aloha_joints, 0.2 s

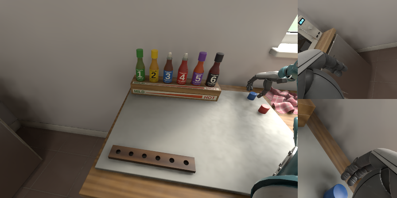R joints 7 63 64 57 56 -79 -35, 324 -801 58, 5 -3 -100, 90 -42 5, 43, tips 15 18 124, 24 76 126, 6 76 125. L joints 121 84 -53 118 96 -106 34, 403 398 323, 0 0 -100, -100 0 0, 96, tips 15 12 123, 21 -106 124, 4 -106 125. Torso joints 183. Base. Head -36 39. Camera 194 -50 446, 63 -45 -63, -58 -81 0
[2.114, 1.465, -0.928, 2.052, 1.677, -1.845, 0.591, 1.00, 0.015, 0.012, 0.123, 0.021, -0.106, 0.124, 0.004, -0.106, 0.125, 0.119, 1.099, 1.115, 1.002, 0.986, -1.386, -0.615, 0.45, 0.015, 0.018, 0.124, 0.024, 0.076, 0.126, 0.006, 0.076, 0.125, 0.183, 0.000, 0.000, 0.000, -0.620, 0.676]

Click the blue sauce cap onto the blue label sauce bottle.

[2.110, 1.467, -0.931, 2.053, 1.675, -1.841, 0.590, 1.00, 0.015, 0.012, 0.123, 0.021, -0.106, 0.124, 0.004, -0.106, 0.125, 0.112, 1.083, 1.100, 0.993, 0.994, -1.355, -0.625, 0.46, 0.015, 0.017, 0.124, 0.024, 0.076, 0.126, 0.006, 0.076, 0.125, 0.184, 0.000, 0.000, 0.000, -0.620, 0.676]
